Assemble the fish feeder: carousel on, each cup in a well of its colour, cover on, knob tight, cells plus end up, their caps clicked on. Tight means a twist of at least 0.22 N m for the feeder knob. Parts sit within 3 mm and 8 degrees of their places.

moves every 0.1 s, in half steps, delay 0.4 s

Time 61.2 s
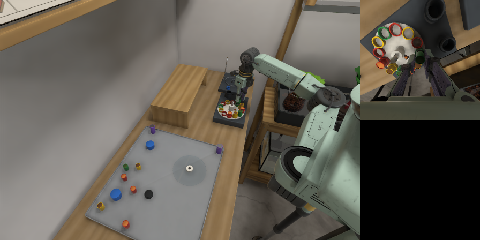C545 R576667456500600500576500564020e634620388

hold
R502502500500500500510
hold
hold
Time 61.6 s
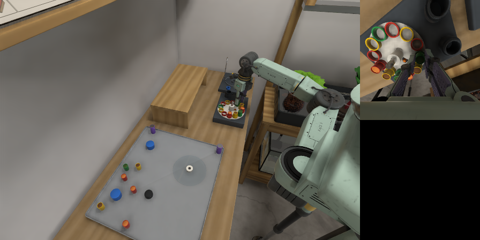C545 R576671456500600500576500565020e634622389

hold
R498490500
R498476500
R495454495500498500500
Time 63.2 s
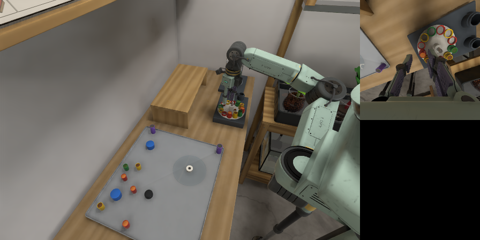C545 R550650433500600501570499572036e627608389

R400500411500488502500e425500532
R400502409500488502500e414516538
R401502413500488502500e409508529
R401500413498490500500e403490516
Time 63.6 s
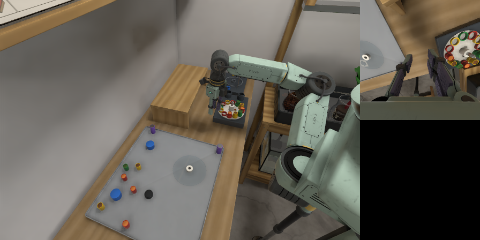C545 R528650412500600500564499577036e613603394

R400498411498490500500e391498515
R402500411500490502500e385516516
R400502411500488502500e382512505
R400500411500488502500
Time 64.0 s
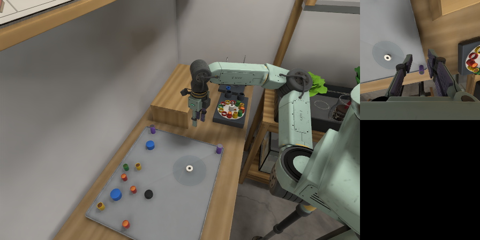C545 R507650394500600501557499582036e593603399

R400498411500488502500
R401502413500490502500
R401506413500490502500
R402512411500490502500
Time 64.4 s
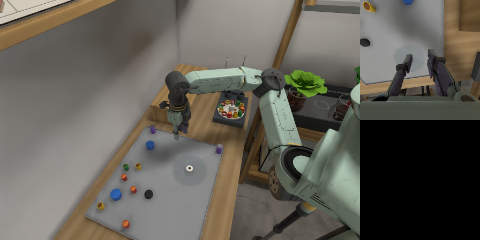C545 R487650375501600500551499586036e569604399

R402520411500490502500
R406536420500492502500
R412554425500492502500
R426574437500492502500
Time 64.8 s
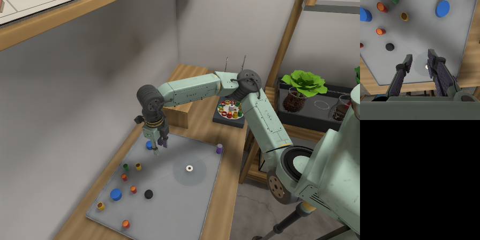C545 R467651356501600500544500590036e545603391

R448584456500494502500
R473578478500496502500
R489558492500496502500
R498538500
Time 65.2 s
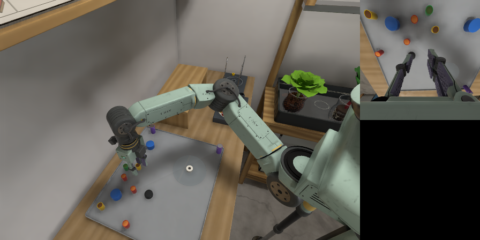C545 R448659339501600500538500592036e525608380

hold
hold
R500500502
hold
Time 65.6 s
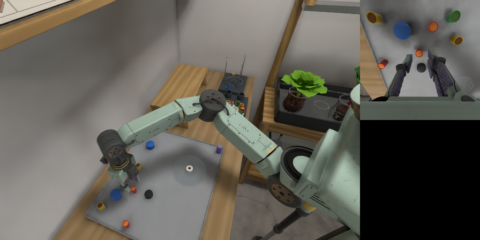C545 R443673334501600500535500594036e521614379

hold
R502508498
R503516496
R503528496
R500530498
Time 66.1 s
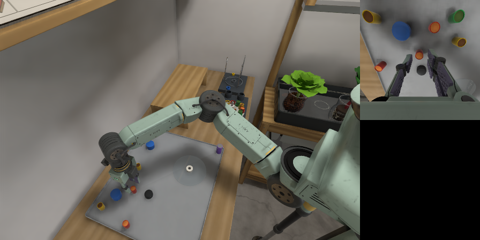C545 R443674334500600500535500594036e521614380

R500524500
R500514500500500502480
hold
R500502500500500500500
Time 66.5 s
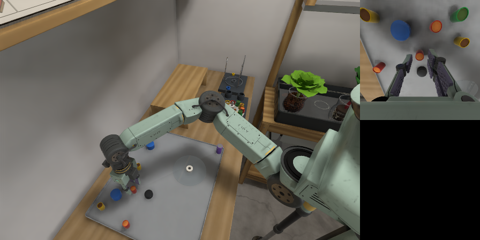C545 R444678334500600500535500594036e521616380

hold
R500500500
hold
R500498500
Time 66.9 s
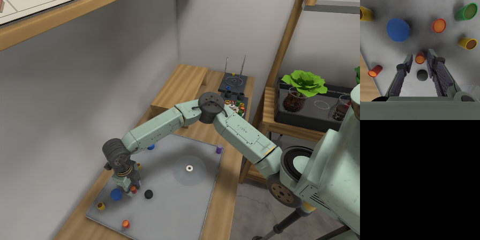C545 R444681334499600500535500594028e521617381

R500484500500500500495
R500466500
R503436505
R509412509
